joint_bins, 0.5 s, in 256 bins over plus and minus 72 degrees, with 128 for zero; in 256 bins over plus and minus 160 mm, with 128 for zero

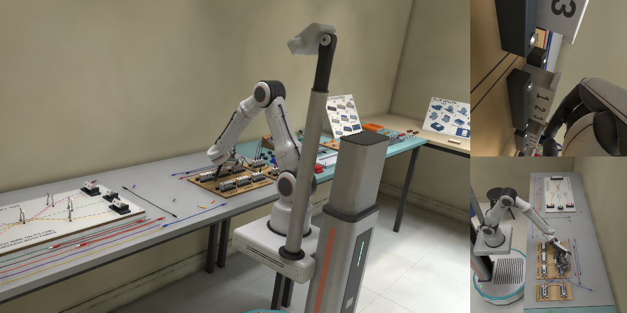R joints 8 28 119 -130 67 53, 599 -317 59, -18 -92 -36, 98 -20 0, 0, tips 22 56 154, 26 76 157, 9 64 89, -15 61 79, -31 59 72. Torso joints 414. Base. Camera -760 1368 785, 60 -74 -31, -74 -66 12

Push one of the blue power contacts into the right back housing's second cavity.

128 127 128 129 127 126 0 125 120 133 125 136 135 128 128 128 128 128 128 128 128 128 128 128 128 128
